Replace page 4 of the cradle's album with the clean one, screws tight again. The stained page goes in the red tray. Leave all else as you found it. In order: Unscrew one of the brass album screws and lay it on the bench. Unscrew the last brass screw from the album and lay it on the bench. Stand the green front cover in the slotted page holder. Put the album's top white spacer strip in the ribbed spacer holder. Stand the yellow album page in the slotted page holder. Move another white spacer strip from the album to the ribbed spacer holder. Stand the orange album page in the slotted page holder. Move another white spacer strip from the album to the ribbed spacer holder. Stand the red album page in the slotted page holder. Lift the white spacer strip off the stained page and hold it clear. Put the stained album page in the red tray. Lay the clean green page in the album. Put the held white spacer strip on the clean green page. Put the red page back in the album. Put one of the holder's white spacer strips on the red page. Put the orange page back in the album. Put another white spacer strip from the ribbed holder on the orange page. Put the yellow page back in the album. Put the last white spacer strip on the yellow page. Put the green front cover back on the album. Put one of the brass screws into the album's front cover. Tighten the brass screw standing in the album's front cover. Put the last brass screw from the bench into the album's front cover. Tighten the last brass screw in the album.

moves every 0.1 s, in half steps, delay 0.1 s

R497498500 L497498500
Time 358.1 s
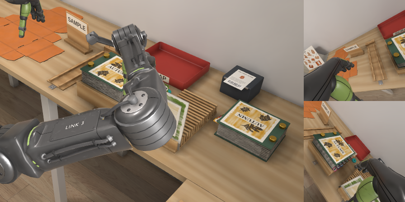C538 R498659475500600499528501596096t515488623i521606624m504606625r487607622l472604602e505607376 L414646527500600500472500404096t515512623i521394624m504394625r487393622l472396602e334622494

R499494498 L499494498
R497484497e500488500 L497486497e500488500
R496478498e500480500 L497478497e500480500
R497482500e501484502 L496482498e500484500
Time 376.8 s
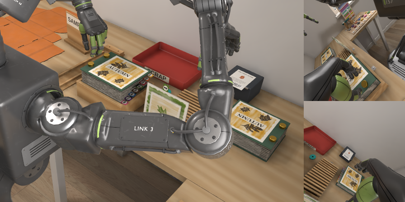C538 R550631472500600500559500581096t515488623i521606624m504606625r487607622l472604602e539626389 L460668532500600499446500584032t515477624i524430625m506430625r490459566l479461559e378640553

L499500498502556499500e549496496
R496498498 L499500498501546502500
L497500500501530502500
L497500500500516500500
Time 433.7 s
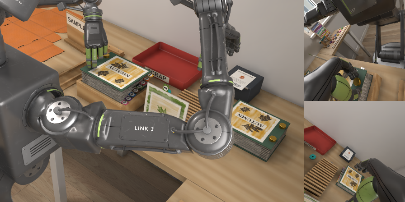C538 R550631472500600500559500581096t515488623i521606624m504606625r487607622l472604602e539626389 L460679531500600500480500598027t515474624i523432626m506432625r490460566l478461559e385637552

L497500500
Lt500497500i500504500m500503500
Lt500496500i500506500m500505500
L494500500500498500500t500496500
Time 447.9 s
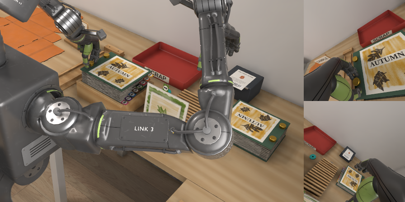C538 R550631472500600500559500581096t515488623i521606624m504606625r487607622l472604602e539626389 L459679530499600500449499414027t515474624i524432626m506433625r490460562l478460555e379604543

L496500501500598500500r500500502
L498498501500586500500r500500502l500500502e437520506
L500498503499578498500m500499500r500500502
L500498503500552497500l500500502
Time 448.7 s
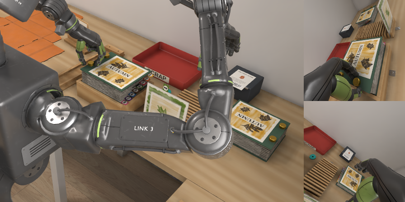C538 R550631472500600500559500581096t515488623i521606624m504606625r487607622l472604602e539626389 L459679531500600500401500484028t515475625i524432626m506432625r490460566l478461559e363611546

L497498500501496502500t500493500i500506500m500505500
L497498500501496502500m500505500
L497498500500496500500t500494500i500506500m500505500
Lt500494500i500501500m500505500e505492496
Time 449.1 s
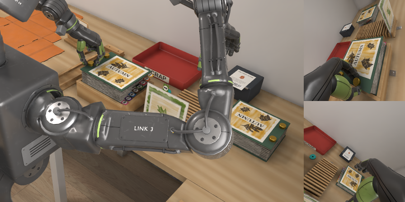C538 R550631472500600500559500581096t515488623i521606624m504606625r487607622l472604602e539626389 L459679531500600500402500482018t515469625i524436626m506437625r490460566l478461559e364610546

L497500500500494500500t500499499m500506499
L499500498500480500500t500495498i499504499m500502499
L496500498500464500500t501490497i499507498m500503498r500500499l501500499
L496500498500438500500t502485496i499509498m499505498r500500497l501500497e534500503
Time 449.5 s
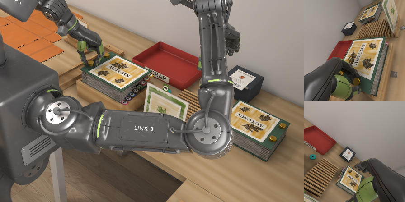C538 R550631472500600500559500581096t515488623i521606624m504606625r487607622l472604602e539626389 L459679531500600500404500471015t514468625i524438626m507439626r490460566l478461559e366608545

L497498497500414500500t502488497i499507498m499504498
L497498497500400500500t504489497m500505498r500500497
L499500498500396500500t506488497i498508498r500500497l501500498e601464478
L499500498500396500500t507487496i498509497m500505498l501499498
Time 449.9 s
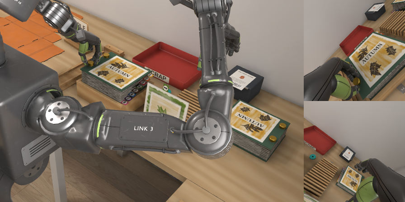C538 R550631472500600500559500581096t515488623i521606624m504606625r487607622l472604602e539626389 L459679531500600500440500420012t511466624i525438626m506440625r490460563l479461556e381604543

L500498497500396500500t509486496i498509497r500500497l500499498e602476466
L500498497498396501500t510486496r500500497l500500498
L502498499498396501500t511487496i498510497m500502499l500500498
L503498497500396500500t512488497m500502499r500499497l500499498e578498466
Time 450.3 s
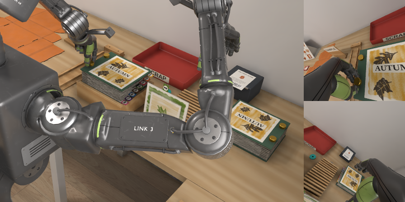C538 R550631472500600500559500581096t515488623i521606624m504606625r487607622l472604602e539626389 L459679531500600500511500401008t509464623i525439626m506444623r490460559l479460554e400602537

L506498498500394500500e570498465
L507498499499396498500
L508498501499400498500t507490497i498508498m500501500r500499499l500499499
L508498504499434498500
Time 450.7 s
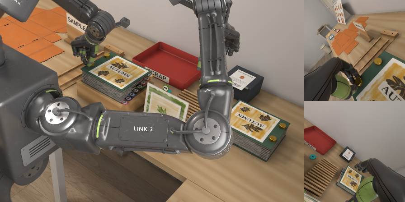C538 R550631471500600500559500581096t515488623i521606624m504606625r487607622l472604602e539626389 L459679530500600500576501435002t508459622i525439626m506445623r490459557l479459552e412604532

L507498505499472498500
Lt509494499i498508498m500502500r499498499
hold
L498498501500500500500
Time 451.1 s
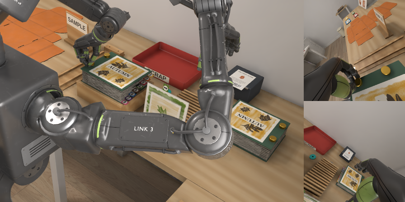C538 R550631472500600500559500581096t515488623i521606624m504606625r487607622l472604602e539626389 L459679530499600500588501452000t507456621i524440626m506444624r490458556l478458551e414605532

Lt509494499i498509497m500503499
hold
Li499509497m500503499
Lt509493498
L505500503t509496499i499506498m500501499r500500501l500500501
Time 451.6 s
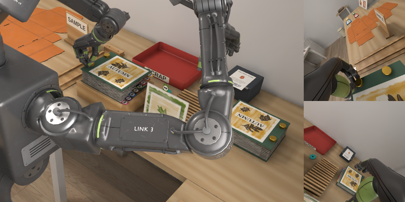C538 R550631472500600500559500581096t515488623i521606624m504606625r487607622l472604602e539626389 L458678530498600501588502452000t507457622i524441626m506445624r490457556l478458551e414604532

L508500506497504497500t508506501i499499499m500494500r500501502l501502503
L508500506497512497500t508515502i500493499m500489501r501503506l501503505
L507500505499520496500t508517503i500492500m500489502r500502505l500501504
L507500505499534496500t509520504i500492500r500501504l500501503
L500498503499550498500t507511501i500496500
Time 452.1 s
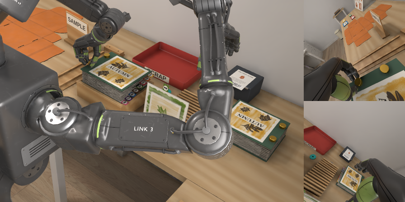C538 R550631472500600500559500581096t515488623i521606624m504606625r487607622l472604602e539626389 L460679530500600501582500443022t513471624i524434625m506434625r490460561l478461556e412604532

L494496500500544500500t501503500i500499500r500500502l501500502
Lt499499500m500499500r500500502
Lt498497500r500500502l501500502
L500500500r500500502l500500502
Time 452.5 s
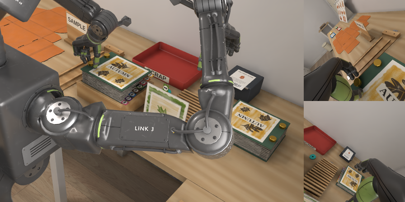C538 R550631472500600500559500581096t515488623i521606624m504606625r487607622l472604602e539626389 L459678530500600500567500425029t516476625i524432625m506432626r490460564l479461558e410603533

Lt499497500i500503500m500503500r500500502
Lt500495500i500506500m500506500
L499498498499500498500t500495500
Lt500495500i500506500m500506500
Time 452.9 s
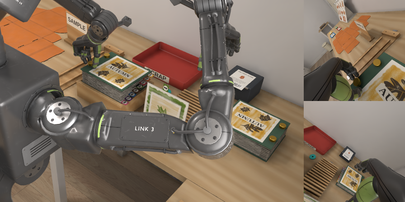C538 R550631472500600500559500581096t515488623i521606624m504606625r487607622l472604602e539626389 L460679530500600500567500425020t515471624i524437626m506437626r490460566l478461560e410603533

Lt500495500m500506500
L500500500t500495500i499501500m500506500
Lt500497499i499504499m500502499
L499500498t501492497i499506498m500503497r500500498l501500498
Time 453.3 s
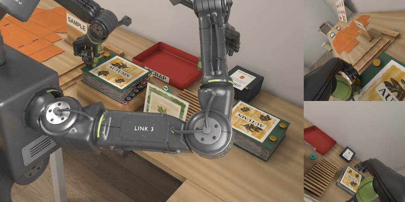C538 R550631472500600500559500581096t515488623i521606624m504606625r487607622l472604602e539626389 L460679530500600500567500426015t515469624i524438626m506440626r490460566l479461559e410603533

Lt501488496i499509497m500506496r500500497
Lt501488496l501500497
Lr500500497
Lr500500497l501500497
hold
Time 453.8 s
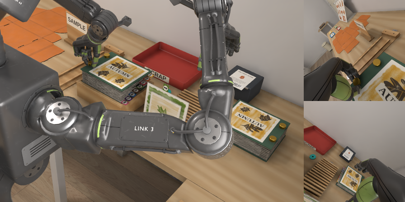C538 R550631472500600500559500581096t515488623i521606624m504606625r487607622l472604602e539626389 L460679530500600500567500426014t515468624i525439626m507440625r490460562l479461556e410603533

Lr500500497l500500498
Ll500500498
L499496498
L499492498r500499497l500499498
hold
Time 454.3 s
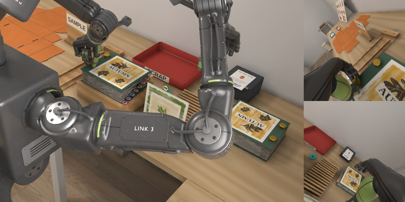C538 R550631472500600500559500581096t515488623i521606624m504606625r487607622l472604602e539626389 L460679530500600500567500426014t515468624i525438626m507440625r490460558l479460553e410603533

hold
L497498500500502500500t501490497i498507498l500499499
L497502500500506500500t501495499i499503499m500502499
L497502500500520500500t500501500i500499500m500499500r500500501l500500501
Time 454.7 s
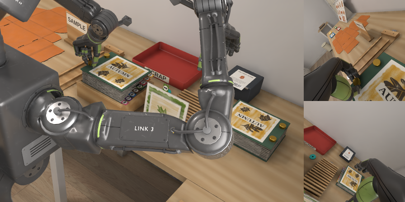C538 R550631472500600500559500581096t515488623i521606624m504606625r487607622l472604602e539626389 L460679530500600500565500424014t515468624i524438626m507440625r490459557l478459551e410603533

L497500500500538500500t500503500i500497500m500497500l500501501
L497500500500566500500t500505500i500496500m500496500e465488511
L497500500500590500500t500506500i500494500m500493500r500500502l500500502
L496500501500602500500t500503500i500494500r500502503l500500503e430492525
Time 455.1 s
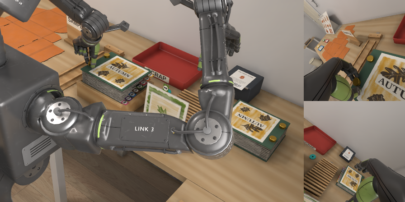C538 R550631472500600500559500581096t515488623i521606624m504606625r487607622l472604602e539626389 L460679530499600500516500401026t515474624i524433626m507434625r490459559l478460553e403601536

L496500501499604498500m500497500r500501506l501501503
L497500500499604498500l500500502e406510532
L497500500500604500500i499499500l500500502
L497500500500606500500r500500502l500500502
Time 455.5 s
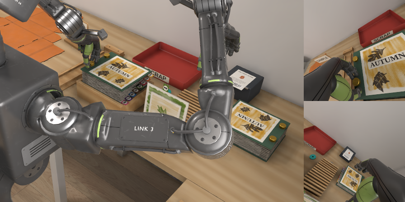C538 R550631472500600500559500581096t515488623i521606624m504606625r487607622l472604602e539626389 L460679530499600500442499418028t515474624i523430625m507432625r490460564l478460557e383603542

L497500500500604500500r500500502e403538524
L496500501502594499500i500501500l501501503e422526510
L498498501499584498500i501501500l500500502e443516504
L498498501499578498500i501502500
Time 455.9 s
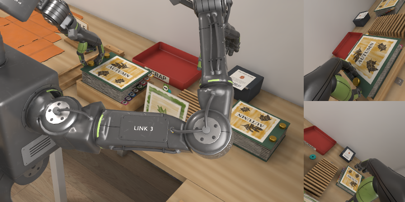C538 R550631472500600500559500581096t515488623i521606624m504606625r487607622l472604602e539626389 L460679531499600500404499472028t515474624i523431625m507432625r490460566l478461559e367609545

L498498501502572499500
L500498503502570499500l501500500e484554518
L500498503500572500500e493580526
L498500501500580500500e510598528
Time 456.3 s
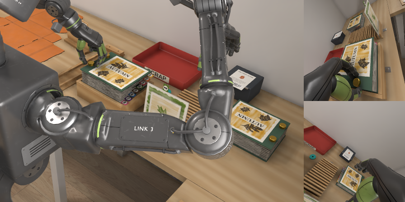C538 R550631472500600500559500581096t515488623i521606624m504606625r487607622l472604602e539626389 L460679531499600500402499517027t515474624i524432625m507432625r490460566l479461559e363620549

L498498501502584499500e525598523
L498498501502592499500
L497498500500600500500
L499498498500604500500
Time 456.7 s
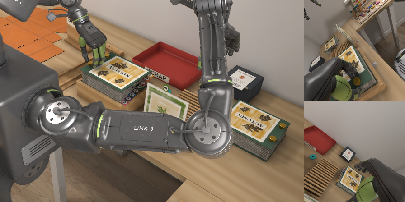C538 R550631472500600500559500581096t515488623i521606624m504606625r487607622l472604602e539626389 L460679531499600500434499575027t515474624i524432625m507432625r490460566l479461559e372636553

L499498498502604499500
L499498498502572499500
L499498498500530500500
L494498500
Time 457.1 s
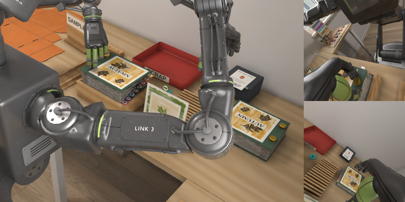C538 R551631472500600500559500581096t515488623i521606624m504606625r487607622l472604602e539626389 L460679531500600500480500598027t515474624i524432625m507432625r490460566l479461559e385639552

hold
Lt500498500i500504500m500504500
L500498500502498499500t500496500i500505500m500505500
L499498498502496499500i500505500m500505500
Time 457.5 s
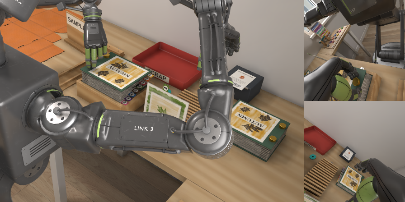C538 R550631472500600500559500581096t515488623i521606624m504606625r487607622l472604602e539626389 L460679531500600500479500598021t515471624i524436625m507436625r490460566l479461559e385638552

Lt500497500i500505500m500505500
L497498500500496500500t500497500i500501500m500505500
Li500499500m500501500
L497500500500496500500t500497500
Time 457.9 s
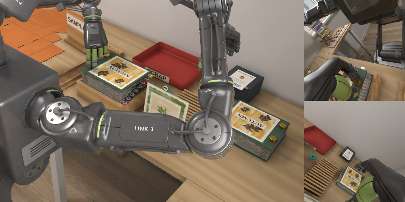C538 R550631472500600500559500581096t515488623i521606624m504606625r487607622l472604602e539626389 L460679531500600500477500597017t515469624i524437626m507438626r490460566l479461559e384638552

L496500501500484500500i499505499m499503498e483492501
L497500500500468500500t501493498i499507499m499506498r500499498l500500498
L497498500500440500500t501489496i499509498m499508497r500500497
L497498503500414500500l500500497
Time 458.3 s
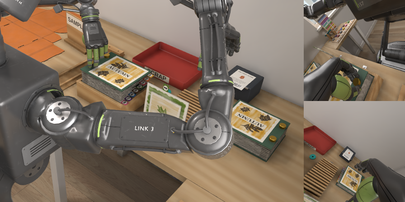C538 R550631472500600500559500581096t515488623i521606624m504606625r487607622l472604602e539626389 L460679531500600501453499588014t515468624i524438626m506440625r491460564l479460558e378637553

L496500501500402500500t501488496m500506498r500500497e424476496
L496500498500400500500i498508498r500500497l501500498
L496498498499406498500l501499498e448454488
L497500497499414498500r500500497l500499498
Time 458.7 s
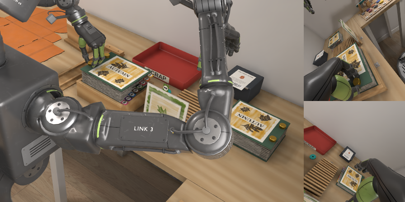C538 R550631472500600500559500581096t515488623i521606624m504606625r487607622l472604602e539626389 L460679531499600500407499536013t515468624i524438626m506441625r491460561l479460555e364630551

L497500497500420500500
L497500497500420500500r499500497l500500498e501456492
L497500497500420500500
L496500495500416500500r500499498l500499498e535462495
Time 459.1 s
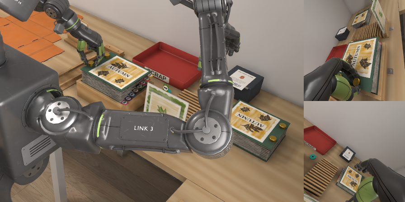C538 R550631472500600500559500581096t515488623i521606624m504606625r487607622l472604602e539626389 L460679531499600500404499471013t514468624i524439626m506441625r490460558l479460553e363622550

L496500495500410500500
L497500497498406501500
L497500497498400501500i499508497m500505498r499498499l500499499e596466487
L497500497501396502500
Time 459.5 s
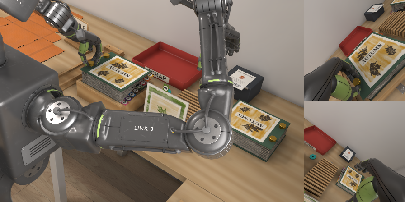C538 R550631472500600500559500581096t515488623i521606624m504606625r487607622l472604602e539626389 L460679531500600499438499422013t514468624i524439626m506441625r490459557l478458552e378615548

L499500496501394502500e610472476
L499500496500396503500
L497500497498396501500e593480464
L497500497498396501500e584456448
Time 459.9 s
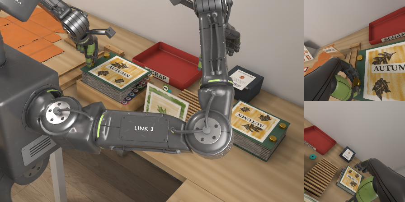C538 R550631472500600500559500581096t515488623i521606624m504606625r487607622l472604602e539626389 L460679531501600500510499400013t514468624i525439625m506441625r490458556l478458551e398610542

L499500498498394501500e575466450
L500500497498394501500e565484459
L500500497498396501500e554496468
L500498497498414501500e541496474
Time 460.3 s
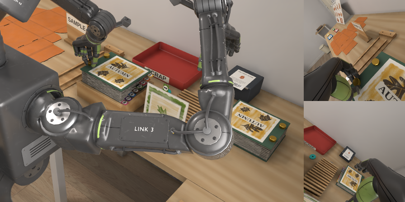C538 R550631472500600500559500581096t515488623i521606624m504606625r487607622l472604602e539626389 L460679530501600500576500435013t514468624i525440625m506441625r490458556l478458551e411604533

L500498497498450501500t504488497i498507498m500504499r500499500
hold
hold
L499500498
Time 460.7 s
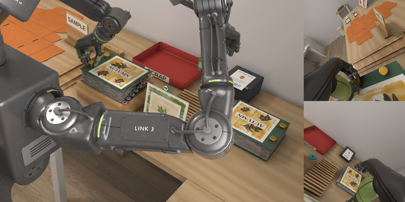C538 R550631472500600500559500581096t515488623i521606624m504606625r487607622l472604602e539626389 L460679530500600500588500453013t515468624i524439626m506441625r490457556l478458551e414604532

Lt501493498i499505498m500503499
L500500500499502498500t500499500i500501500m500501500
L499500498499508498500t500502500i500498500m500498500
L497498500500516500500t500504500i500496500m500496500
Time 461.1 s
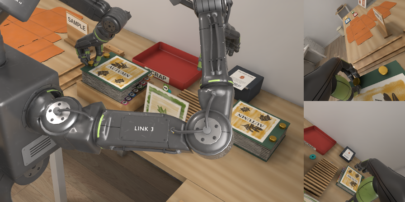C538 R550631472500600500559500581096t515488623i521606624m504606625r487607622l472604602e539626389 L460679530500600500586500450017t515469624i525437626m506439625r490457556l478458551e414604532

L497498500500530500500t500506500i500494500m500492500r500501501l500501501
L497498500500546500500t500506500i499495499m500492499r500500503l500500503e486486499
L496498498500548500500t500502501i499497500m500495500r500501504l500501504
L494498500500530500500i499500500r500503505l501502505
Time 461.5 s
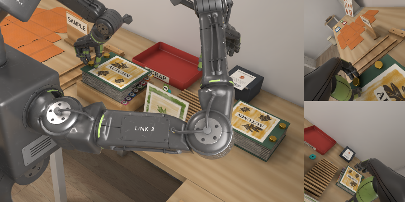C538 R551631472500600500559500581096t515488623i521606624m504606625r487607622l472604602e539626389 L460679530500600500570500428029t515475624i524432625m506432625r490458559l478458554e411602532

Lt500499500r500502506
Li500501500m500501500l500501502
Lr500499503l500500502
Lt500495500i500506500m500505500r500500502l501501503
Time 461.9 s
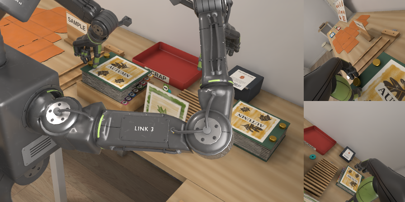C538 R551631472500600500559500581096t515488623i521606624m504606625r487607622l472604602e539626389 L460679530500600499567500425027t515474624i523432626m506432625r490459565l478460558e410602532

L497498500502498499500m500505500l501501502
Li500506500m500505500
Lt500496500i500501499m500505500
Lt500495500m500505500
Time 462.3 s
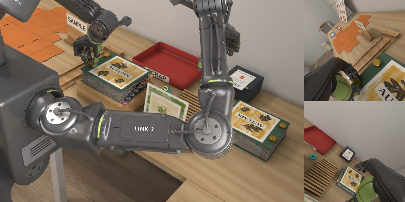C538 R550631472500600500559500581096t515488623i521606624m504606625r487607622l472604602e539626389 L460679530500600500567500426018t515470625i524437626m506438625r490460566l479461559e410602532

Lt500501500m500505500
Lt500497499i500503500m500501499
Lt501492497i499506499m500503498r500500498l500499498
Lt501489497i499506499m500503498r500500497l501500497
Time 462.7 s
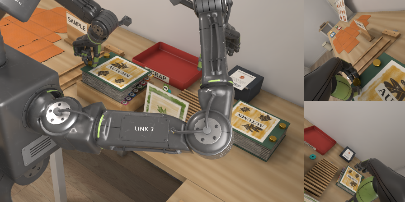C538 R550631472500600500559500581096t515488623i521606624m504606625r487607622l472604602e539626389 L460679530500600500567500426016t515469624i524438625m506439625r490460566l479461559e410602532

Lm500504498
Lr500500497l501499497
Lr500500497l501500498
Ll500500498
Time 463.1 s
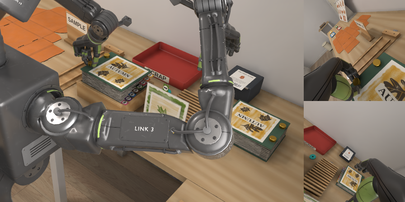C538 R550631472500600500559500581096t515488623i521606624m504606625r487607622l472604602e539626389 L460679530500600500567500426015t515468624i523438625m506439625r490460561l479460555e410602532

L497496500i500506498r500500497l500500498
hold
L497494500t501490497m500505498r500499497l500499498
L497492500t501488496i499506498l500499498
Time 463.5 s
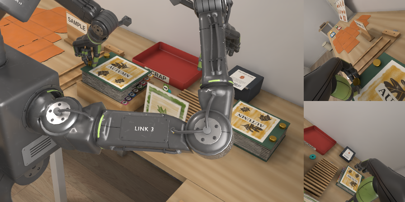C538 R550631472500600500559500581096t515488623i521606624m504606625r487607622l472604602e539626389 L460679530500600500567500426014t515468624i524438625m506440625r490460559l479460553e410602532

hold
Lt501487496m500505498r500499499l500499499
Li498507498l500499499
Lt502488497r499499499
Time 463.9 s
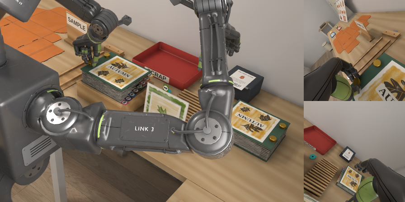C538 R550631472500600500559500581096t515488623i521606624m504606625r487607622l472604602e539626389 L460678530500600500567500426014t515467624i524438625m506440625r490459557l478459551e410601532

hold
L497496500
L497490500r500498499
L497482500
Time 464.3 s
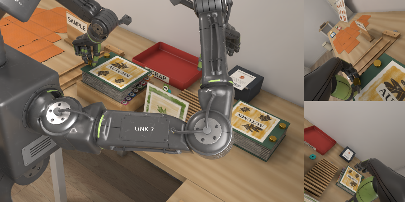C538 R550631472500600500559500581096t515488623i521606624m504606625r487607622l472604602e539626389 L460677530500600500567500426014t515467624i524438625m506440625r490457556l478458551e410601532

L500478506500504500500
L505478522500512500500
L510482543500522500500
L514490567500536500500
